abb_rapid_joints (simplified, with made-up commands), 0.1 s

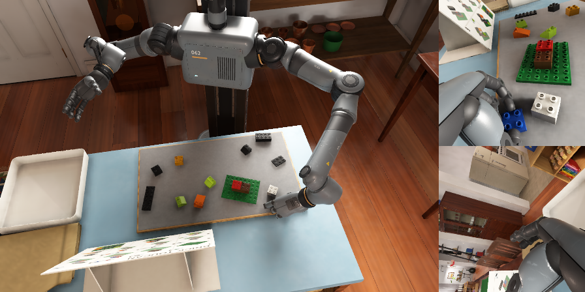R joints -17 60 47 141 -133 57 -31, 490 -326 359, 88 44 15, 47 -78 -42, 96, tips 17 -13 122, 29 106 123, 6 107 125, -18 107 121. L joints 54 79 -63 87 128 -63 -41, 543 312 12, -32 -15 -94, -56 83 6, 14, tips 17 -24 107, 26 -66 109, 6 -43 73, -13 -40 64. Torso joints 559. Base. Camera 1065 242 1029, -58 -15 -80, -21 98 -3
T_ROB_R: MoveAbsJ [-17.4,59.8,46.7,141.1,-132.9,57.4,-30.8], v10, fine, tool0;
T_ROB_R: g_MoveTo 96.0;
T_ROB_R: Set_thumb [16.8,-12.7,121.9];
T_ROB_R: Set_index [29.1,106.0,123.5];
T_ROB_R: Set_middle [5.6,107.0,124.6];
T_ROB_R: Set_ring [-18.0,106.8,121.1];
T_ROB_L: MoveAbsJ [54.2,78.6,-62.8,87.3,128.0,-63.3,-41.4], v10, fine, tool0;
T_ROB_L: g_MoveTo 14.4;
T_ROB_L: Set_thumb [17.4,-23.8,107.4];
T_ROB_L: Set_index [25.7,-65.9,108.7];
T_ROB_L: Set_middle [5.6,-43.4,72.6];
T_ROB_L: Set_ring [-13.2,-40.4,64.4];
Set_torso [559.3];
Set_base [0.0,0.0,0.0];

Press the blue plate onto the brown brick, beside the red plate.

T_ROB_R: MoveAbsJ [-17.4,59.8,46.7,141.1,-133.0,57.4,-30.7], v10, fine, tool0;
T_ROB_L: MoveAbsJ [54.2,78.5,-62.8,87.2,128.0,-63.4,-41.4], v10, fine, tool0;
T_ROB_L: g_MoveTo 0.0;
T_ROB_L: Set_thumb [17.4,-27.2,106.4];
T_ROB_L: Set_index [24.7,-60.9,107.7];
T_ROB_L: Set_middle [5.6,-43.4,69.7];
T_ROB_L: Set_ring [-13.2,-40.4,61.5];
Set_base [-0.1,0.0,0.0];
